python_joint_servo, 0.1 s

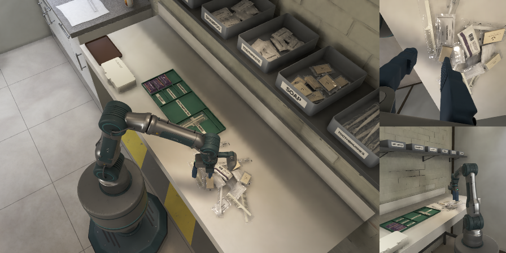R joints 42 10 101 0 69 81, 384 -321 96, 2 -1 -100, 83 -56 2, 54. Torso joints 18. Base. Camera -61 -843 1422, 32 49 -81, 84 -55 0
arm.servo_j([0.741, 0.166, 1.757, 0.008, 1.196, 1.416])
arm.gripper.move(0.054)
torso.move(0.018)
base.move(0.000, 0.000, 0.000)

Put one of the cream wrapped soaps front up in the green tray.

arm.servo_j([0.751, 0.245, 1.751, 0.014, 1.098, 1.386])
arm.gripper.move(0.052)
